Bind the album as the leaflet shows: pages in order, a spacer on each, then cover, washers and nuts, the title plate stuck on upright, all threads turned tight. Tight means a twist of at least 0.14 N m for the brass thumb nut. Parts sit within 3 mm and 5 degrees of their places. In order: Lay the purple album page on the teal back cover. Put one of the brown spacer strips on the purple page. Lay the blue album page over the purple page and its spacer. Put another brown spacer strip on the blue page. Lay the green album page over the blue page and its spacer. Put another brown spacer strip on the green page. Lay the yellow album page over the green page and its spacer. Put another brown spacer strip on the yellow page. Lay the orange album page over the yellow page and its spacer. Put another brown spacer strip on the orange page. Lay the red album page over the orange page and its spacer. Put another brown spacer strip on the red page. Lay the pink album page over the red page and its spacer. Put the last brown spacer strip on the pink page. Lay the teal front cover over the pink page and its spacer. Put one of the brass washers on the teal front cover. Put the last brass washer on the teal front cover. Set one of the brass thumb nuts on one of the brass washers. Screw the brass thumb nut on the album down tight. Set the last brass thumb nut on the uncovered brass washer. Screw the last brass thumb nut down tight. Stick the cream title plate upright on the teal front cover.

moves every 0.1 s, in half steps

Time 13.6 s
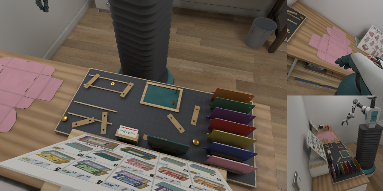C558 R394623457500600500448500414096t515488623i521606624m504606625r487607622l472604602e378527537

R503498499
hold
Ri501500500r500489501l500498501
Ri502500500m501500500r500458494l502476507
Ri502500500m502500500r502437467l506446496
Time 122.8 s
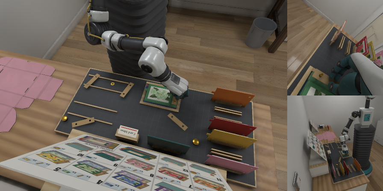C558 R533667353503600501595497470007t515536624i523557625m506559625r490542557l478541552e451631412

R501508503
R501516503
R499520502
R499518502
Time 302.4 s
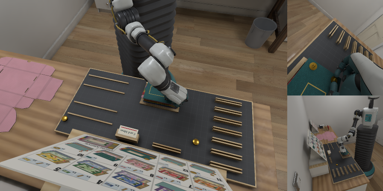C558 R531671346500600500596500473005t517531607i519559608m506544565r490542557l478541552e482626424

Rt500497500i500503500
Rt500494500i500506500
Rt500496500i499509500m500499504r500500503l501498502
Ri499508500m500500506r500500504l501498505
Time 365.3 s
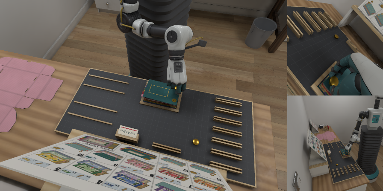C558 R536667361500600500501500400014t508531624i525558624m507562625r491541558l479540553e483640443

R496504499499542502500t514528489m499486494r499501498
R496504499499544502500
R496504499500544500500t516528489r499501499l500501499
R496504499500540500500
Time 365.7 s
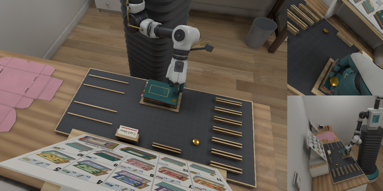C558 R536667361500600500478500403014t507531623i525558625m507562625r490542556l479540551e492641444

R498504499500526500500t518529489r500502499
Rt512519494i498492497m498491496r500501500
R500502500t503505499i499498499m500498499r500499500
Rt500498500i500502500m500502500
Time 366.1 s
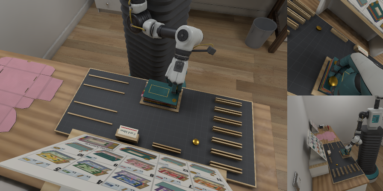C558 R535667361501600500464500407014t507531623i525558625m507561624r490542556l478541551e494641444

R500500500t500496500i500504500m501504500
R502498501t502494500i500508500m500507500r500500501l500499501
R502496501t506492501i500511501m500510501r500499502
R502494501t507495501i500512501m499510501r500499506l501498505
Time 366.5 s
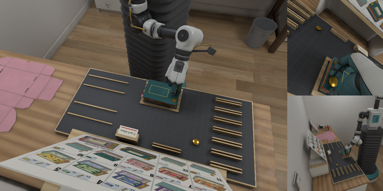C558 R535667360500600500464500407027t509524624i525565624m507568624r490541557l478541552e495641444

Rt505499501i499510501m499508501r500499504l501499504
Rt503501500i499505500m499503500
Ri499499500m500497500r500501504l500500502
Ri500496500
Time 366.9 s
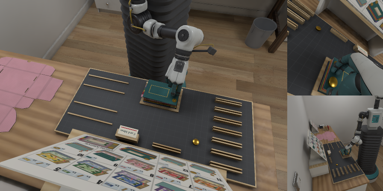C558 R535667360500600500464500407037t514523624i524574625m506575625r490540561l479539555e495641443

Rt501500500l500500502
Rr500500502
Rl501500502
R501496503r500499501
hold
Rl500500501
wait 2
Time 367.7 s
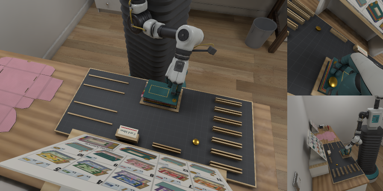C558 R535666360500600500464500407033t515523624i524570625m506571625r490540566l479539559e495641444

R504500501500464500500
R504500501500430500500
R501500503500410500500
R500498504500408500500
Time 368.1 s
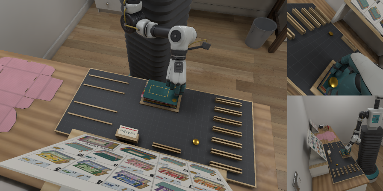C558 R535667360500600500498500400032t515523624i524570625m506571625r490540566l479539560e484640443

R502498505500406500500
R503498503500412500500t500504500i500495500m500496500
R503498503501442498500
R503498503501474498500t500504500i500495500m500495500
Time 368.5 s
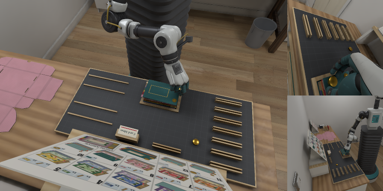C558 R535667361499600500551500414027t516525624i524567625m506567625r490540566l479539560e465633435

Rt499504500i500495500m500496500
Rt499504500i500495500m500496500
Rt500504500i500495500m500496500
Rt500505500i500495500m500495500
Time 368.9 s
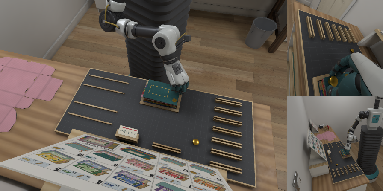C558 R536666361500600500553500415019t515528625i524561626m506563625r490540566l479539560e464633435

Rt500502500i500499500m500499500
Rt501513497i499495498m500496498r500500499l500500499
Rt502523492i498491496m499491495r500500497l501500497
R502500501500502500500t503529488i497487495m499487494
R503502499500514500500t503528489r500500497l501501497
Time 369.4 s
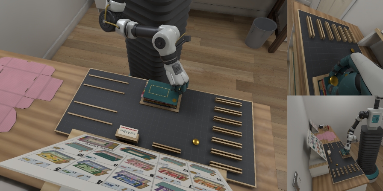C558 R535667361500600501552500415015t515530624i524560625m506562625r490540563l479539557e464633435

R501504498498528499500t503528489i497486495m500486494r500500497l501500498
R501504498497538501500r500500497l500500498
R501504498499542502500i498487495r500500497l500500498
R501504498499542502500
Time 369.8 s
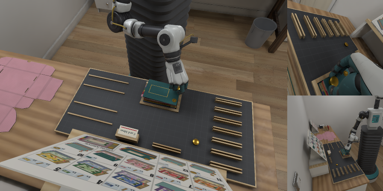C558 R536667361500600500530500405015t511530624i524558625m508562625r490540560l479540554e472637439

R499504497500542500500t508529489r500501497l500501498
R498504499500542500500
R496504499499542502500t512529489i498490496m497485493l500501498
R496504499499542502500r500501499
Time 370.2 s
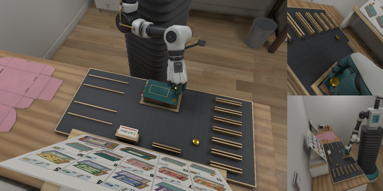C558 R536667361500600500504500400014t508530624i524557624m506562625r490541557l478541552e481640443

R496504499499542502500
R498502499500542500500t515529489m500486494r499501499l500501499
R496502499499540502500
R496502499499530502500t518528489r500501499
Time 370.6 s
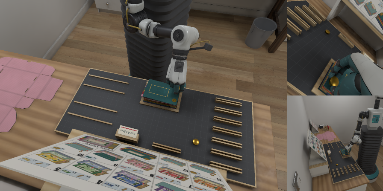C558 R536667361500600500479500402013t507531623i525556624m506562625r490542556l478542551e490641444

Rt514522493i497493497m499489495
Rt505508499i499498500m499496499
R496502499502502501500t500499500i500501500m500501500r500499500
R496500500t500497500i500503500m500503500
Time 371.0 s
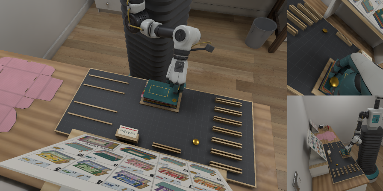C558 R536667361500600500476500403015t506529624i525556625m506562625r490542556l478542551e492641444

R497498501t501496500i500506500m500505500
R497496503t505493500i500514501m500511501r500498503l500500503
R499494502t508494501i500515501m501512501r500499506l501498505
Rt507497501i499514501m501510501l501497505
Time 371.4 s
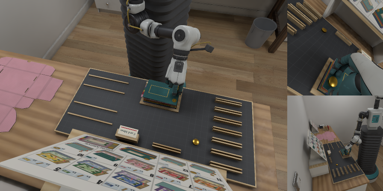C558 R535667360500600500475500403033t511522624i525569625m506571625r490540559l478541554e491641444

Rt504501500i498508500m501506500r500500503l500498504
Ri499499500m500497500r500500502l500500503
Rt501501500i500495500m500494500r500500502l500500502
R501496503r500500502l500500502
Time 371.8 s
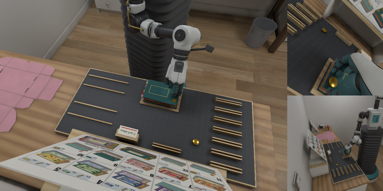C558 R535666360500600500475500403034t515523624i524572625m507572625r490540564l478539558e492641444

Rr500500502
R501498503500482500500r500500502l501500501
R501500503500448500500
R501500503498420499500
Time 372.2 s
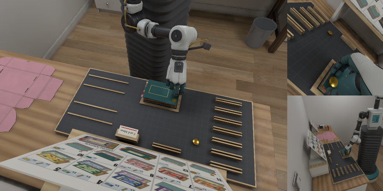C558 R535667360500600500496500400032t515523624i524571625m507570625r490540566l479539559e488641443

R501498503498408499500
R503498503500408500500
R503498503500408500500
R503498503501426498500t500505500i500495500m500495500
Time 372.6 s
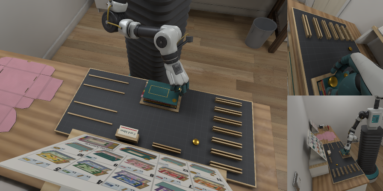C558 R535667361499600500547500412032t515523624i524571625m507570625r490540566l479539559e467634436

R503498503501458498500
Rt499505500i500495500m500495500
Rt499505500i500495500m500495500
Rt500499500i500495500m500495500
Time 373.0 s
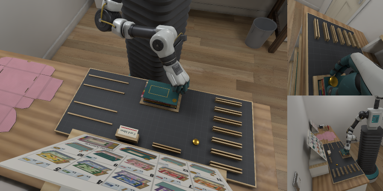C558 R536666361500600500563500422022t515527625i524564625m507564625r490540566l479539559e460630432

Rt500499500i500495500m500495500
Ri500495500m500500499
Ri500495500
Rt500507499i499498499m500496499
Rt501518495i498493497m499491497r500501498l500500498
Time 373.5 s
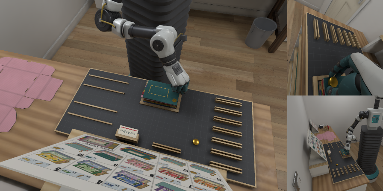C558 R536666361500600500563500422020t515526625i524559626m507562625r490540566l479539559e460630432

Rt503527491i498489495m499487495r500500497
Rt503527490i498488495m499487494l500500497
R500500500500508500500t503526491i498487495m499487494r500500497
R500502500500522500500r500500497l501501498
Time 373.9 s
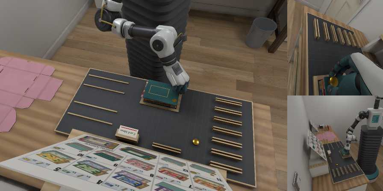C558 R536667361500600500562500421016t515529624i524559625m506561625r490540562l479539557e460630432

R501504498500534500500t503528490i497487495m499485493r500500497l501501498
R501504498499540502500r500500497l500501498
R501504498499540502500l500500498
R498504499499540502500r499501497l500500498
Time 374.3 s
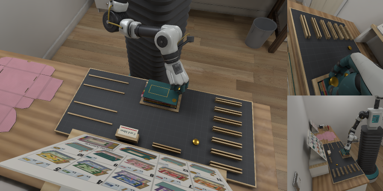C558 R536667361500600500544500410015t513529624i524557625m505560625r491540559l479540554e469635437

R498504499500542500500
R498504499500542500500t508528490l500501498
R498504499499542502500
R498504499499542502500t511528490i497490496m500484493r500502499l500501499
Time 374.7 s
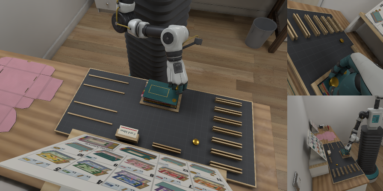C558 R536667361501600500520500402014t509529624i524556624m505561625r490541557l478541552e478639441

R497504501499542502500
R496504500500542500500t514528489
R496502500502536501500t516529490i498492497
hold
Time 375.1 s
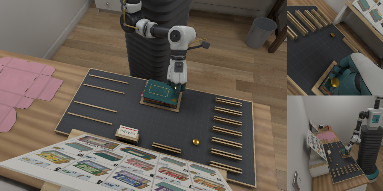C558 R536667360501600499491499400014t507529624i523554624m507562625r490542556l478542551e487641444

R495504502501510503500t509515497i499497499m499491497
R495502502t500501500i500501500m499500500
R495502502502502501500t500498500i500503500m500502500
R495500502t501497499i500504499m500504500
